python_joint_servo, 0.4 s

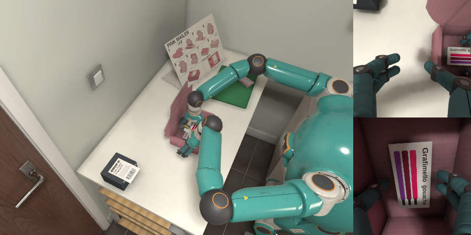R joints 118 29 -106 64 -68 67 -127, 581 -16 825, 0 0 -100, 100 2 0, 79, tips 0 -48 146, 12 48 147, -12 48 146. L joints 107 66 -77 115 -108 79 -13, 547 158 942, 43 2 -90, 2 -100 -1, 39, tips 0 29 145, 12 -28 147, -12 -28 147. Torso joints 421. Base. Camera 321 694 1880, 28 -56 -78, -90 -45 0
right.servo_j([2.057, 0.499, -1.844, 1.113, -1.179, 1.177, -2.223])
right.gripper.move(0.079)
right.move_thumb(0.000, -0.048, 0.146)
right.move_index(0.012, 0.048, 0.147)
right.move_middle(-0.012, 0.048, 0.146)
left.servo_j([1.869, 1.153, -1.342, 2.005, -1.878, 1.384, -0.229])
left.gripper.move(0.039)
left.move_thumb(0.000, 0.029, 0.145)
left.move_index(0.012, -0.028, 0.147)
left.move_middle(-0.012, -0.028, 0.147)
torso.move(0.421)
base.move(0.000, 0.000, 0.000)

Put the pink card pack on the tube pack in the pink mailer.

right.servo_j([2.154, 0.560, -1.822, 1.172, -1.128, 1.253, -2.218])
right.gripper.move(0.074)
right.move_thumb(0.000, -0.046, 0.146)
right.move_index(0.012, 0.046, 0.147)
right.move_middle(-0.012, 0.045, 0.146)
left.servo_j([1.867, 1.153, -1.343, 2.005, -1.879, 1.384, -0.229])
left.move_thumb(0.000, 0.028, 0.145)
